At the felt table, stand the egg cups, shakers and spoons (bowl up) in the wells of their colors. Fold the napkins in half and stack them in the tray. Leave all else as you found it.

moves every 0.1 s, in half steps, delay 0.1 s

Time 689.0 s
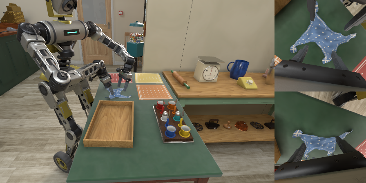C527 R452626496527595516448500586101e405576423 L472626506474595483445500584078e463571584

R508512512500530500500 L487512485500530500500
R508510512500526500500 L489508486500526500500
R506506507500520500500 L491506490500520500500
R504504506500514500500 L494504493498514499500
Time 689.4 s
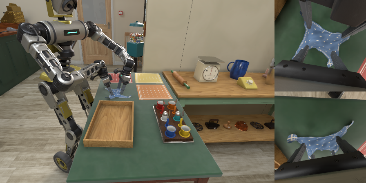C527 R454628499530595509470500595101e406579429 L470628503471595490466500594075e464573577

L497502497
hold
hold
R500504500 L500504500
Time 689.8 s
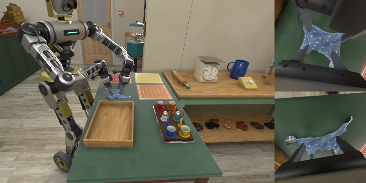C527 R454629500530595508476500597101e406580431 L469629502470595491472501596075e465573576

R499508502 L500508500502500501500
R499510502 L498510499
R500512500 L500512500
R498512499 L500512500
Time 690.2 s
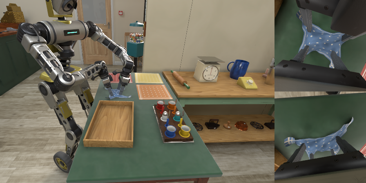C527 R454630500530595508476500597101e406580431 L469630502470595492472500596075e464574576

R498512499 L500512500
R500508500 L500508500501500498497
R500506500 L500506500500500500496
hold
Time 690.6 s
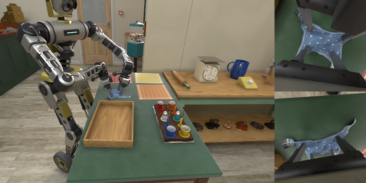C527 R454632500530595508476500597101e405581432 L469632502471595492472500596071e464574575

L500506500502500501503
hold
hold
L499506502
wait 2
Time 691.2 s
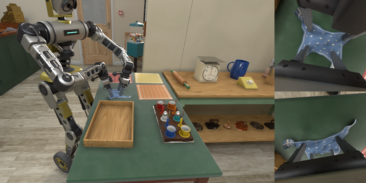C527 R454632500530595508476500597101e405581432 L469632502471595492472500596074e464574575

hold
R500510500 L499510502
R500516500 L499516502
R500522500 L499522502
R500528500 L499528502
R501532498 L499532502
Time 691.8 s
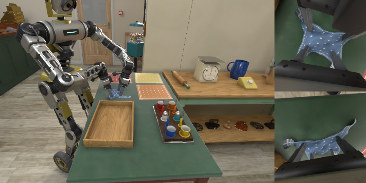C527 R454632500531595508475500597101e405581432 L469632502471595491472500596074e464574575

R501536498 L499534502
R501538498
L499534502502500501503
R498538499 L501534503
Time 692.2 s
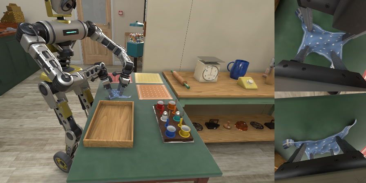C527 R454632500532594508475500597101e405581432 L469632502471595492472500596074e464574575

L504534506501500503504
R496538498 L506534507
R494536498498500504503 L509536510502500501504
R493538497 L513536510
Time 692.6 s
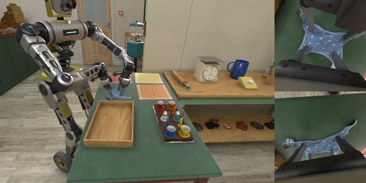C527 R454632500532594508475500597101e405581431 L469632501470595491472500596083e464574574

R491538496 L514536513501498498505
L518536514
R489540495 L517536516503500499504
R487542494 L518536514
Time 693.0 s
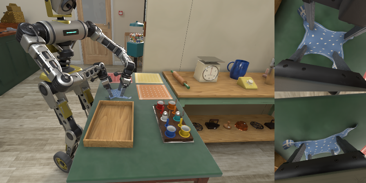C527 R454632500534594508475500597104e404581431 L471632501469595491472500596091e464574574

R485542494498500510503 L518536514502500496504
R483544493 L518536514
R483544493 L517536516502498496503
R482544492 L517536516
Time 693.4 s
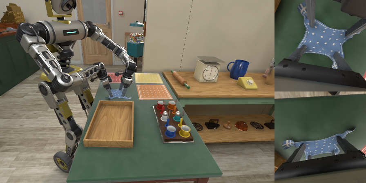C527 R454632501534594509475500597106e404582431 L473632502469595491472500596096e465574574

L515536515
R482544492 L513536515
hold
hold
hold
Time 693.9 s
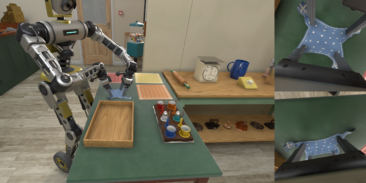C527 R454632500534593509475500597106e404582431 L474632502469595491472500596097e465573574

hold
R481546494
R478546499 L510538513
R475548507 L510540513
R475548513
R476548509
R479548498
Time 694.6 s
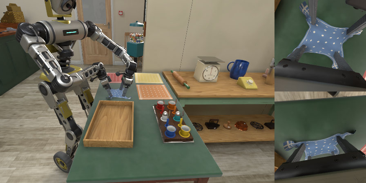C527 R453632501534593508476500597106e404582432 L474632502469595491472500596097e465573574

R482546486
R484546476
R486546468
R488548462
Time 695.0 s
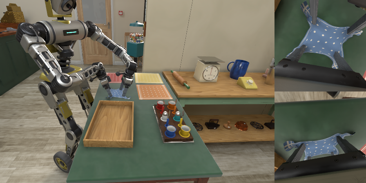C527 R452632501534593509474500597106e403582431 L474632502469595491472500596096e465574574

R489548469
R487548484 L510542513
R483548495
R481548505
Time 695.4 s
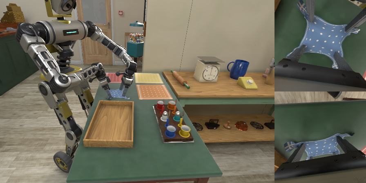C527 R452632499534594509474500597106e402582429 L474632502469595491472500596097e465573574

R477548514
R474548519
R477548514 L510540511
R481546498498500510500
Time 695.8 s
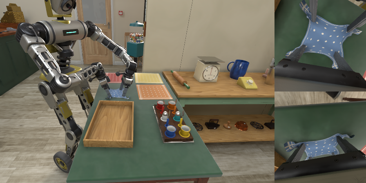C527 R451632501534594509475500597106e402583431 L474632502469595491472500596097e465573574

R484546487
R485546478
R485546474
R487546475
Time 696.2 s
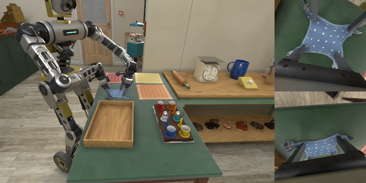C527 R450632501535593509475500597105e402583430 L474632502469595491472500596097e465574574

hold
hold
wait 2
R487548485 L510540513502500496503
R483550493 L510542513
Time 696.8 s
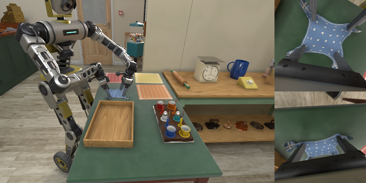C527 R450632500535593509474500597105e401583429 L474632502469595491472500596097e465573574

R481552498 L510542513502500496504
R478552506
R479550504 L507544514
R479550493
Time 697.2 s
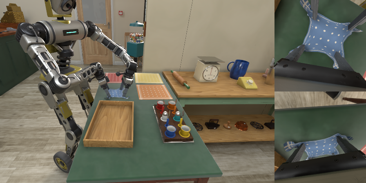C527 R450632500535593509475500597106e401583430 L474632502469595491472500596101e465573574

R483548479 L507544514502500496503
R485548469 L507542514
R487550460 L505542513
R491550455
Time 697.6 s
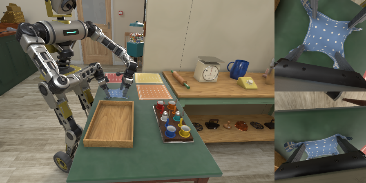C527 R449632499535593509474500597106e400583429 L474632502470595491472500596103e465573574

R490550463497504512503 L505544513
R486550481
R483552499 L504544515501500498503
R478552510
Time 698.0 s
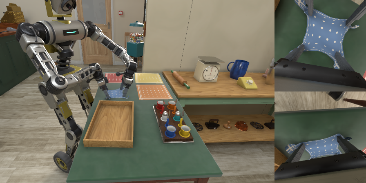C527 R449632496535593509474500597108e399583426 L474632502470595491472500596104e465573573

R474550519
R472550525
R475550513 L505542513
R480548496
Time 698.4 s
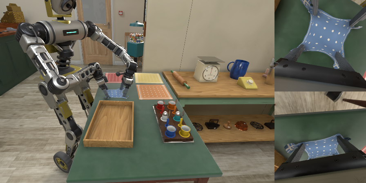C527 R447632499535593509476500597108e399584429 L474632502470595491472500596105e465573574

R482548481
R484548471
R486548461
R489550456 L504544515
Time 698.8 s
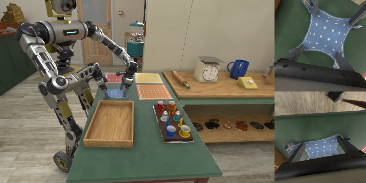C527 R446632498535593509474500597108e399584428 L474632502470595491472500596105e465573573

R489550465
R486550483
R482550497
R478550506
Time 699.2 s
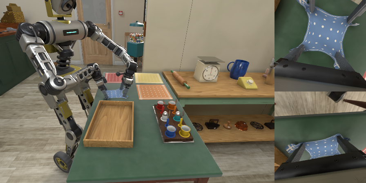C527 R446632496535593509474500597107e398583425 L474632502470595491472500596105e465573573

R476550511
hold
hold
hold
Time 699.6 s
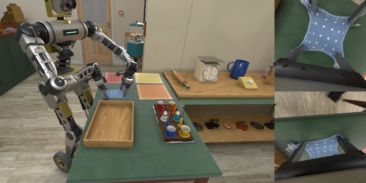C527 R445632497535593509475500597108e398584427 L474632502470595491472500596105e465573574

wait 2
R481550505
R476548509
R475548513
R473548517
R475548513
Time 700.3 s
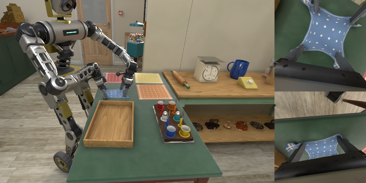C527 R445632499535593509476500597108e398585428 L474632502470595491472500596105e465573574

R478548501 L504542515
R479548489
R480548480
R480548470
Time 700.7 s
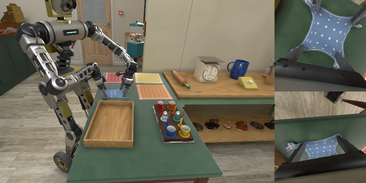C527 R444632499535593509475500597107e397585428 L474632502470595491472500596105e465573574

R483550464 L504544515
R484550467
R483550479
R479550493
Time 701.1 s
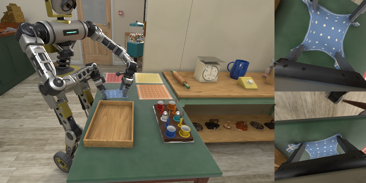C527 R444632497535593509474500597107e396585426 L474632502470595491472500596105e465573573

R476552500
R473552506
R473552506
L505544513
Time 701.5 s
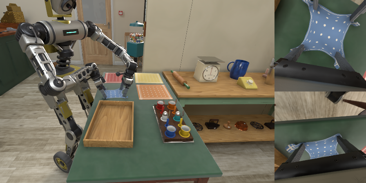C527 R443632497536593509475500597107e396585426 L474632502470595491472500596105e465573574

hold
hold
hold
R475550502
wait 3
R478548501
hold
hold
R478546501
R478540501
R478536501
R476534500
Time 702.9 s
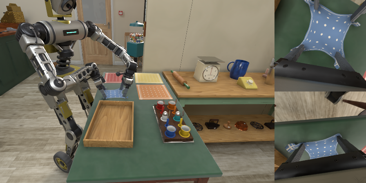C527 R443632498535593509476500597108e396585427 L474632502469595491472500596105e465573574

R477532499
R477532499
R477532497
R477534497
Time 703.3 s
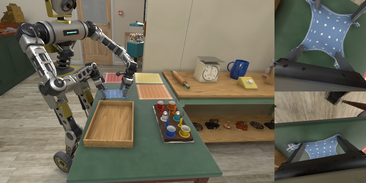C527 R442632498535593509476500597108e396586427 L474632502469595491472500596105e465573574

R478534495
R476534494
R475534493
R475536493
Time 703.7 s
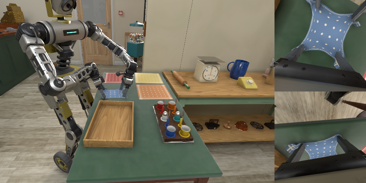C527 R442632498535593509475500597108e396586427 L474632502469595491472500596105e465573574

R476536494
R476536494
hold
hold
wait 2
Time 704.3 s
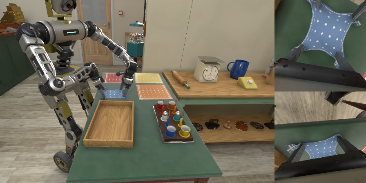C527 R441632498535593509476500597108e395586426 L474632502469595491472500596105e465573574

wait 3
R478530495
R478526495
R481524494
hold
R483522495 L507542514
hold
R481520494
hold
R479518493
hold
R476518494
R476520494
hold
hold
L505538513
R481518494 L505528513
R483518495 L505520513
R486518496 L505516513
R491518496
R494514498 L503514514
R498512499 L503514514502500496497
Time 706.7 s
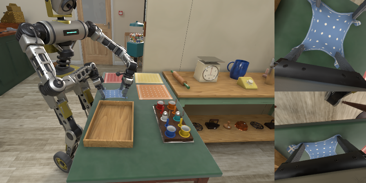C527 R441632498535593509475500597108e395586426 L474632502469595491472500596105e465573574

R503508499
R506506501 L501514513
R510502502 L501514513502500496496
R514498502 L501514513502500496508
R520492504 L499514513
R524490506498500510497
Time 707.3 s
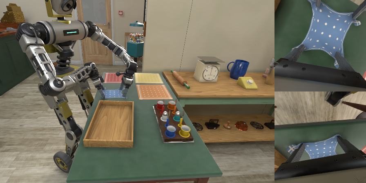C527 R440632498534594509475500597108e395586427 L474632502469595491472500596104e465573574

R506506501 L499512506502500501500
R508502501 L498512504
R510508502 L498512504502500501497
R507512503 L497512503502500501490
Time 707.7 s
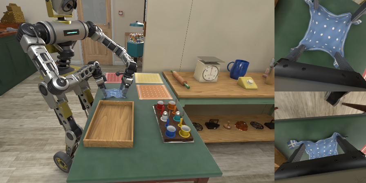C527 R444630499530595508475500597105e399585429 L474632503471595491472500596103e465573575

R507512503 L497512503502500501505
R506508501 L497514503502500501509
hold
hold
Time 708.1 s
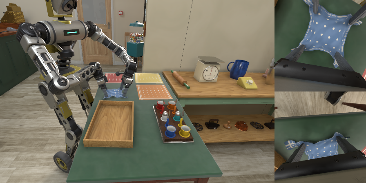C527 R446632499530595508475500597105e399585430 L474632503471595491472500596102e465573575

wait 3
R501508498
R501510498 L497512503
R501512498
hold
hold
R501506498 L497506503
R498500499 L498500504
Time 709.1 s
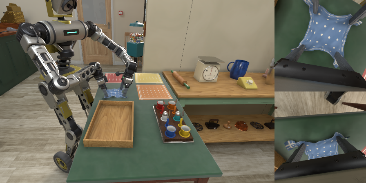C527 R446632499530595508475500597105e399585430 L474632503471595492472500596102e465573575

R498488499 L501490503
R498476499 L502478501
R498472499 L502470501
R498472499 L504472502
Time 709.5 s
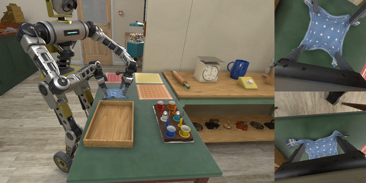C527 R445629499530595508475500597105e399585430 L474630503470595492472499596102e466573575

R498474499 L504474500
R498478499 L503480499
L500488500
hold
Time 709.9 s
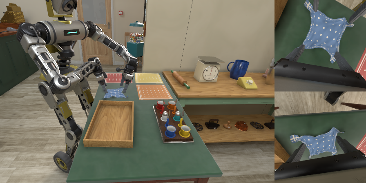C527 R445624499530595508475500597105e401584429 L475624503470595492472499596102e467571576

hold
L500502500
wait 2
R500504500499502497473
R500510500501502494460
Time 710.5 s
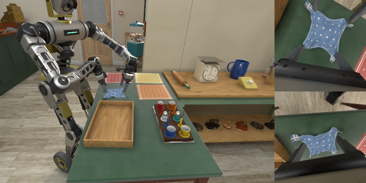C527 R445623499530595508475500597105e401583429 L475623503470595492472499596102e467570576

R501516498501502492460
R502522496502502490462
R501524498
R498524499
